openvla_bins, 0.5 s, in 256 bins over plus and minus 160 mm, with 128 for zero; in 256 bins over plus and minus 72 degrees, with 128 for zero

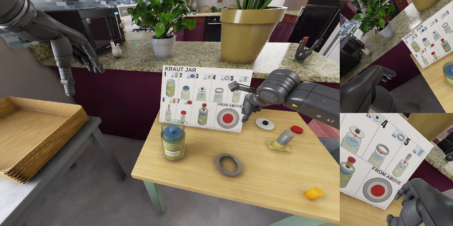R 313 10 546, 3 76 65, 36 -62 70, 24, tips 16 19 124, 15 74 125, 6 43 74, -10 40 66, -22 39 59. L -206 -86 319, 4 76 65, -13 65 -75, 96, tips 15 12 123, 21 -106 124, 4 -106 125, -13 -107 122, -28 -104 102. Base. Camera 510, -3 -76 -65

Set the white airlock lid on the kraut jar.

212 129 170 128 135 134 65 128 128 128 128 128 128 128 128 128 128 128 128 128 128 128 128 128 128 128 128 128 255 128 128 128 128 128 128 128 128 128 128 128 128 128 128 128 128 128 128
